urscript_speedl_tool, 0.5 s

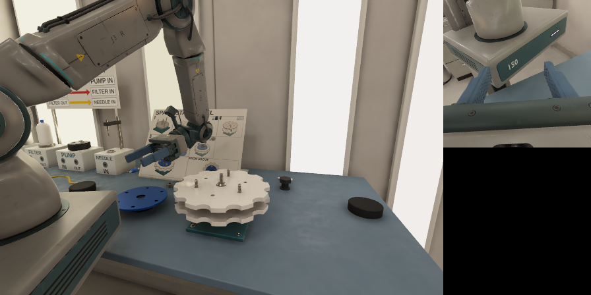R -217 150 533, -64 22 -74, -75 7 66, 72. Base. Camera 1172, -1 23 97, 100 2 0

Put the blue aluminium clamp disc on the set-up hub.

speedl(in_tool([-0.018, 0.072, 0.057, 1.15, -0.45, 0.64]), a=5)
rq_move(87)
set_base([0.000, 0.000, 0.000])
